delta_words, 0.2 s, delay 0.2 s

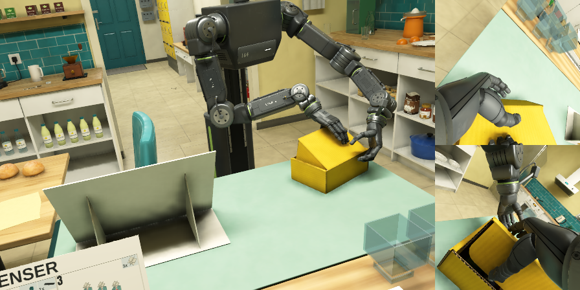R 357 523 1181, 13 98 -15, 66 -20 -73, 81, tips 13 -8 103, 18 89 104, 4 90 105, -11 90 102, -23 88 86. L 407 525 1081, -91 28 -29, -40 -77 50, 45, tips 13 -10 104, 17 -68 105, 4 -68 105, -11 -68 102, -23 -70 92. Base. Camera 636, -4 39 92, 99 11 0

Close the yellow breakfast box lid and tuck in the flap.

R left 5 down 4 away 7 tipaway 3 tipleft 2t500501500i500498501m500500501r500500500l500500500 L right 0 tipaway 0 open 1t500500500i500501500m500500500r500500500l500499500 B500500500
